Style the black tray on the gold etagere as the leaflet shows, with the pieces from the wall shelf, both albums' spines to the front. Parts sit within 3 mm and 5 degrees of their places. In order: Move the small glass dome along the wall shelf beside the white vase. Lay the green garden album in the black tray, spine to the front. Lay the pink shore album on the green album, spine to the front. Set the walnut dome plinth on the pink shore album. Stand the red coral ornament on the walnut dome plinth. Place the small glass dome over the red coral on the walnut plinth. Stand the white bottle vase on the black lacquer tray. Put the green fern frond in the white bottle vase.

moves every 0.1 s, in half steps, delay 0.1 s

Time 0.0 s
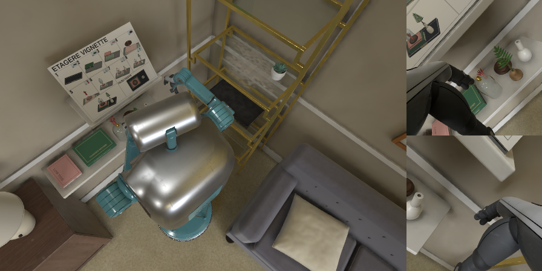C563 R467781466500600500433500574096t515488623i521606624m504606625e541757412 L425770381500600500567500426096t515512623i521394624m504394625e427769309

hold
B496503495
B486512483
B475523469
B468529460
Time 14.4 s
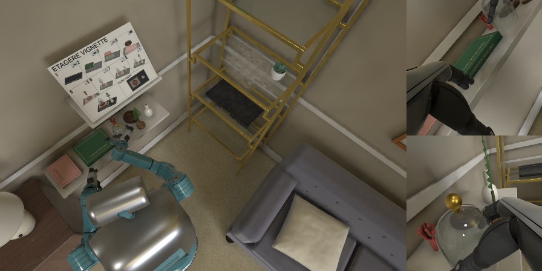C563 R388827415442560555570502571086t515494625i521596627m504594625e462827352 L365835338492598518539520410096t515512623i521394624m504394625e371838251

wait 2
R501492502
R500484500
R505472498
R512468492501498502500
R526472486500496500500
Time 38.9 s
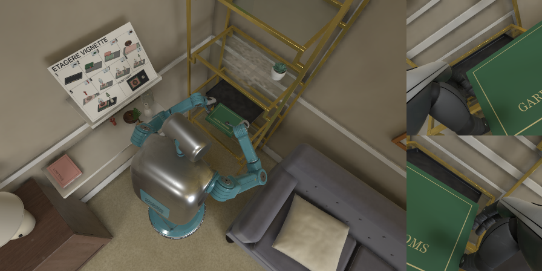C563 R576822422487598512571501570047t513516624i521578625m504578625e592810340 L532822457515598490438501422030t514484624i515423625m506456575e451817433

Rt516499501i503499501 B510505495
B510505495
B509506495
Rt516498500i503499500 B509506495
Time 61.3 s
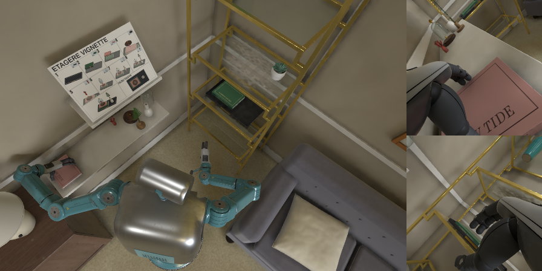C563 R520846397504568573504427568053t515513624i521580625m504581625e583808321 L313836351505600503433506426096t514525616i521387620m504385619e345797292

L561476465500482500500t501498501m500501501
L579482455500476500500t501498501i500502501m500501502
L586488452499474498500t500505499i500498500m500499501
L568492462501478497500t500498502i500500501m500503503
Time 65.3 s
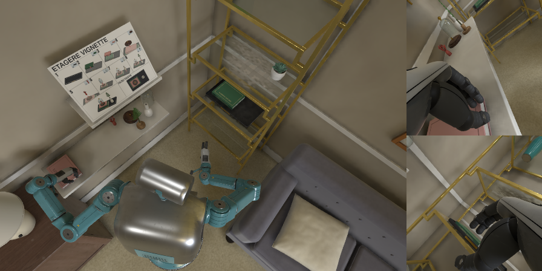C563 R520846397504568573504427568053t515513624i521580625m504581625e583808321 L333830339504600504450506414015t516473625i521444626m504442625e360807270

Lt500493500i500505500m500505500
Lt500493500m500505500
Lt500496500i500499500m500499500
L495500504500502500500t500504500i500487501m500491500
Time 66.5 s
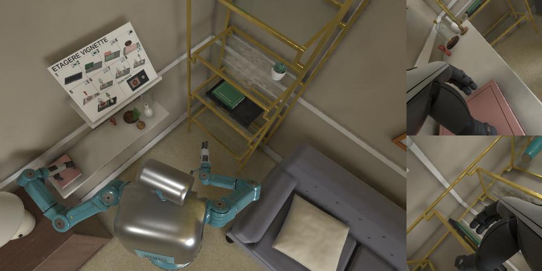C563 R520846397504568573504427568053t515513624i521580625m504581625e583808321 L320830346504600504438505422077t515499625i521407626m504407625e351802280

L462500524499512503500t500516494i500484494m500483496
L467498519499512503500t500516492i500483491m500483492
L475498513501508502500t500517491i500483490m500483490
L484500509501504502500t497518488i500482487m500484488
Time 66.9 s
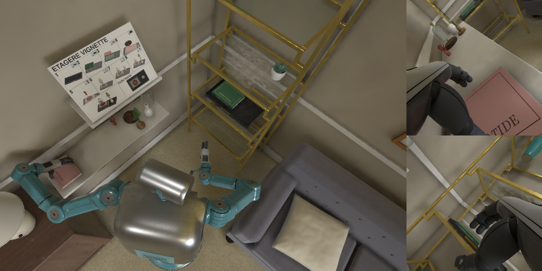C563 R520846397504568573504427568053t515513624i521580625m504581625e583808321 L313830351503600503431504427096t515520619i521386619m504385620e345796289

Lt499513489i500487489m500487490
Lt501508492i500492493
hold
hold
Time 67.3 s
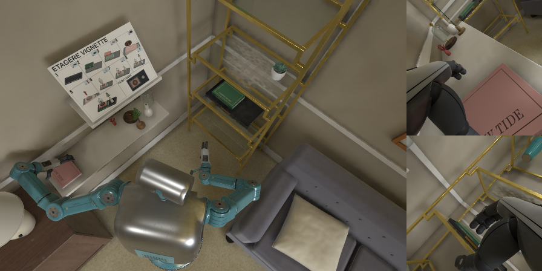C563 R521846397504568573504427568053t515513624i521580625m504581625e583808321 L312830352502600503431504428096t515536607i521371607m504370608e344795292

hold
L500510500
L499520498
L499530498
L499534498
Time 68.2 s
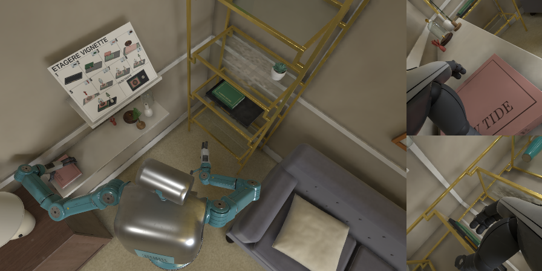C563 R520846397504568573504427568053t515513624i521580625m504581625e583808321 L311839351502600503431504428096t515536606i521370607m504369608e345798292

L500506500
hold
Lt500498503i500503503m500503503
Lt500496505i500505505m500505505
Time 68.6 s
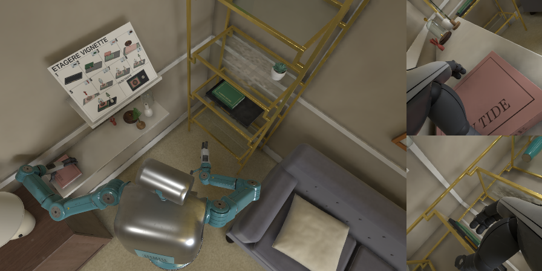C563 R521846397504568573504427568053t515513624i521580625m504581625e583808321 L311841351502600503431504428096t515536606i521370607m504370608e346798292

Lm500505504
Li500506505m500506505
Lt500501498i500506505m500506504
Li500506505m500505504
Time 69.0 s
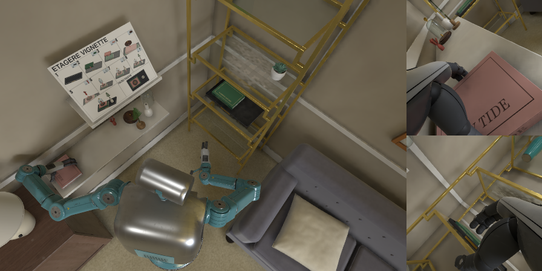C563 R520846397504568573504427568053t515513624i521580625m504581625e583808321 L311841351502600503431504428096t515533610i521377613m504376614e346798292

Li500505503m500505504
Li500501500m500505504
Lm500506503
Lt500499501i500503502m500501500
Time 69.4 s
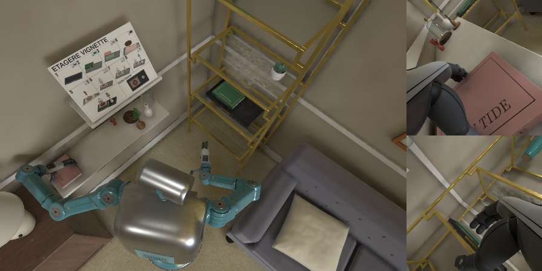C563 R521846397504568573504427568053t515513624i521580625m504581625e583808321 L311841351502600503431504428096t515535607i521380615m504382619e346798292

Lt500489508i500513506m500505501
Lt500477513i500522508m500511502
Lt501468515i499528508m500515503
hold
Lt501470512i499529508m500517503
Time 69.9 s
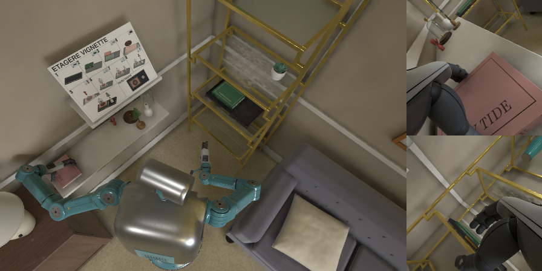C563 R521846397504568573504427568053t515513624i521580625m504581625e583808321 L312840351502600503431504428096t516530612i521383617m504384619e346798292

hold
Li499530508
hold
L499502498
L499498498t499475509i500531508m500518503
L499492498
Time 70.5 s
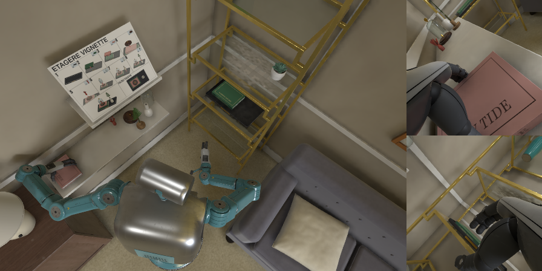C563 R521846397504568573504427568053t515513624i521580625m504581625e583808321 L311840351502600503431504428096t516526615i521383617m504384619e345798292

L500484500
L501474502t498476508i499532508m500519503
L501470502
L500476500t498477508m500519504
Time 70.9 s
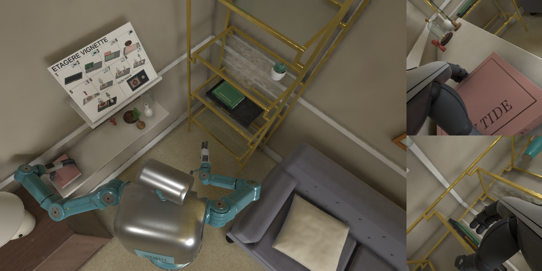C563 R520846397504568573504427568053t515513624i521580625m504581625e583808321 L311838351502600503431504428096t516526616i522383617m504384619e345798292

L500478500
Lt497479508
hold
hold
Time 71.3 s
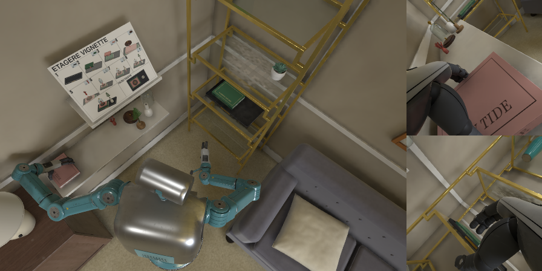C563 R520846397504568573504427568053t515513624i521580625m504581625e583808321 L311834351502600503431504428096t516526616i521383617m504384620e345796292

L516494491500494500500t498479507i499532508m500519503
L537492479500488500500e520520453
L558490467500482500500t498480507i499533508e536530431
L570488461500478500500
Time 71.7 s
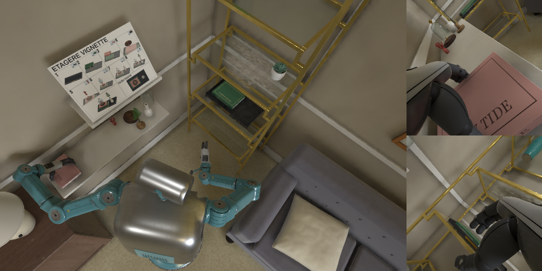C563 R520846397504568573504427568053t515513624i521580625m504581625e583808321 L315833349502600503434504425096t517526616i521383617m504384620e347799287

L579486455499476498500t497482506i499534508m500520503
L580486454501476497500
L580486454501476497500
L580486454501476497500
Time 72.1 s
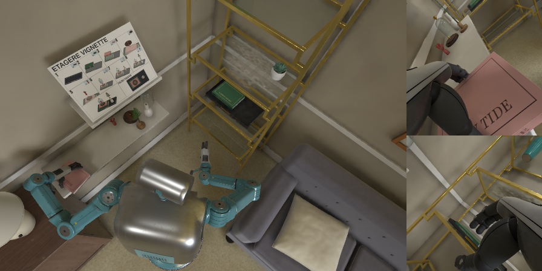C563 R520846397504568573504427568053t515513624i521580625m504581625e583808321 L331831340501600503447504415096t517526616i521383617m504384620e359806271

L580486454499476498500
L577486456499476498500
L563490465502480499500t496483506i499536508m501521503
L546492475501486497500
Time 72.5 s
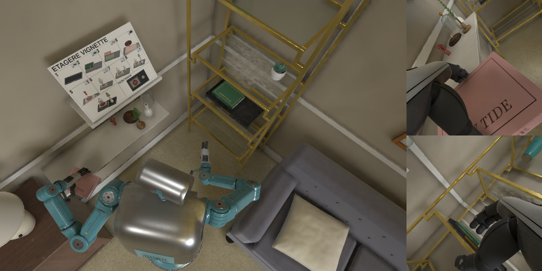C563 R520846397504568573504427568053t515513624i521580625m504581625e583808321 L347828331500600504464504407096t517525616i521383617m504384620e375811258

L525496487499494498500
hold
hold
hold
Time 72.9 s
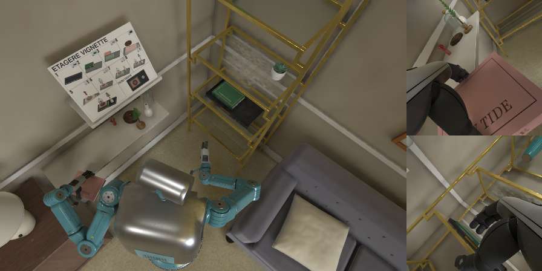C563 R520846397504568573504427568053t515513624i521580625m504581625e583808321 L354827327500600504470504405096t517525616i522383617m505384620e382812254

B499499499
Li499537508m500522504 B494494490
B483486475
L503494497 B471477459
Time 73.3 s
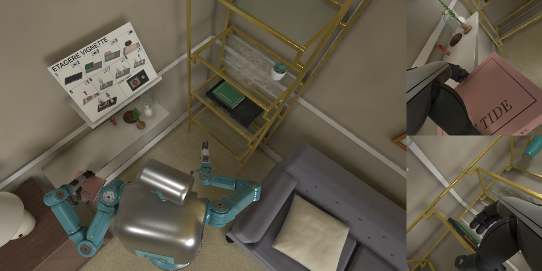C563 R522846395505569573505427568053t515513624i521580625m504581625e584808318 L355828328501600504468504405096t516525616i522383617m505384620e382812254

B462470446
B458466439
B458466438
B461469444
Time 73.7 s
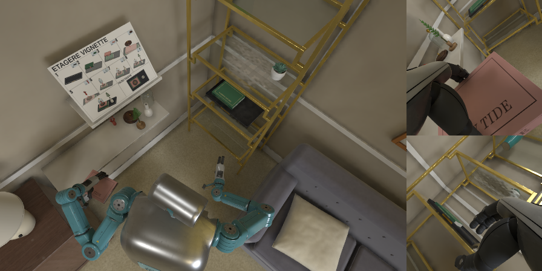C563 R550846368516569571515427567053t515513624i521580625m504581625e599808282 L374827327502600503454504411096t516525616i522383618m505384621e389812250

B469475455
Li499538507m500523503 B479484469
B492493486
B503502493
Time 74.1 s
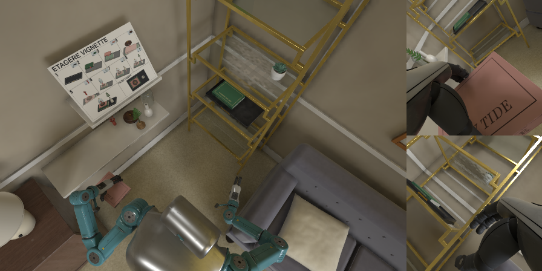C563 R571846338526568568525427564053t515513624i521580625m504581625e608808247 L391827323502600504442504419096t516525616i522383618m505384621e395812245

B512508488
B520512477
Lt498482507i498537508 B528515467
B535518457
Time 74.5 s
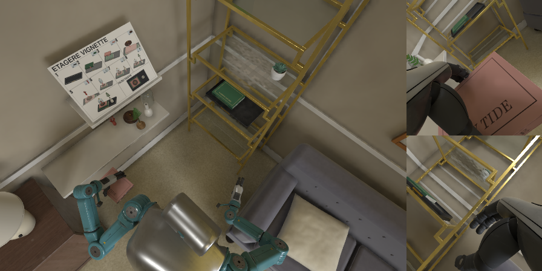C563 R575846340529568567527427563053t515513624i521580625m504581625e608808247 L394827332502600504439504421096t516526616i522384618m506384621e395812254

B541522449
Li499538507m500522503 B547525442
B552527437
B556529432
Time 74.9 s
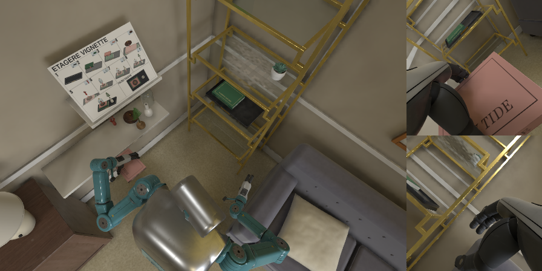C563 R590846345539568562536427558053t515513624i521580625m504581625e609808248 L410827364503600503427504431096t517527616i522384618m505385621e400812287

B558530429
B559531428
B560530428
B559530429
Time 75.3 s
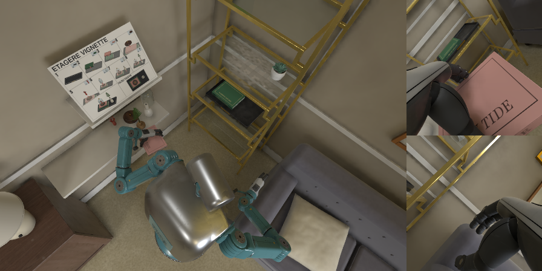C563 R613846348551568552548427549053t515513624i521580625m504581625e610808249 L442827406503600502414504449096t517527616i522384618m505385621e414812332

B556529432
B552527437
B547525443
B541522449
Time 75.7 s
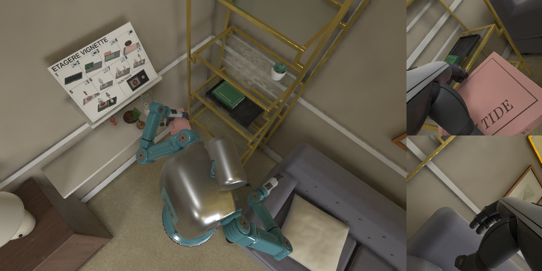C563 R636846346561568540557427538053t515513624i521580625m504581625e612808250 L480828439503600501405504468096t517527616i522384618m505385621e438812373

B534519457
B527515466
B520511476
B512507486
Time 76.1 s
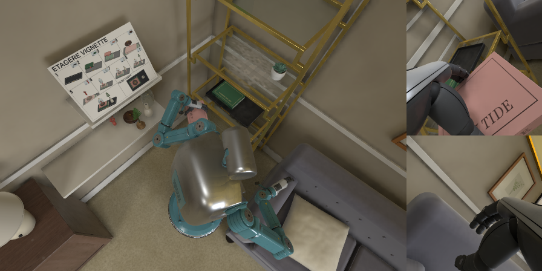C563 R650846342566569532562427530053t515513624i521580625m504581625e613808250 L509828455503600501402504481096t517527616i522384618m505385621e458812395

hold
hold
hold
hold
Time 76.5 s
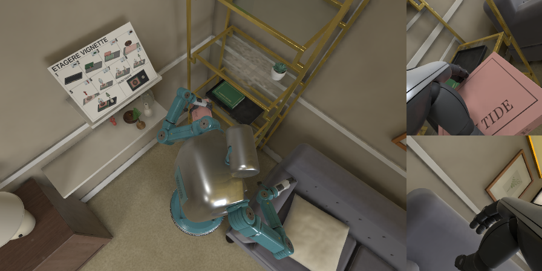C563 R652846341567568530562427528053t515513624i521580625m504581625e614808251 L514827458504600501401504484096t517527616i522384618m505385621e462812399

hold
hold
L511500519500494500500
L523502545500490500500
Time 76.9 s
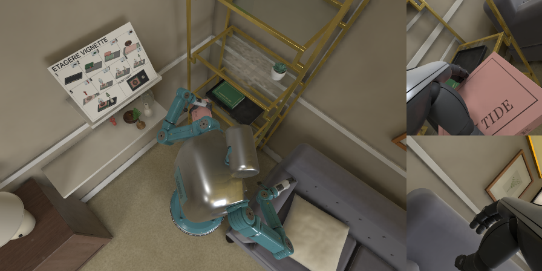C563 R652846341566568530562427528053t515513624i521580625m504581625e614808251 L514827458504600501401504483096t517527616i522384618m505385621e462812399

L534504570500484500500
L544504586500478500500
L548504595502476499500
L550506596502476499500t496481506i498537507
